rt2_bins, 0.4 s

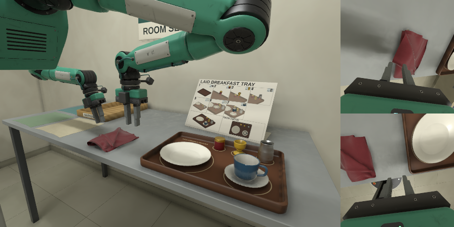R 290 -246 141, 0 -1 -100, -1 -100 1, 30. L 357 24 89, 0 -33 -94, 0 -94 33, 28. Base. Camera -176 -677 335, 84 49 -25, 51 -86 0

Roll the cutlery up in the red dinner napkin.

0 128 128 128 128 128 128 185 124 134 117 86 128 128 191 128 128 128
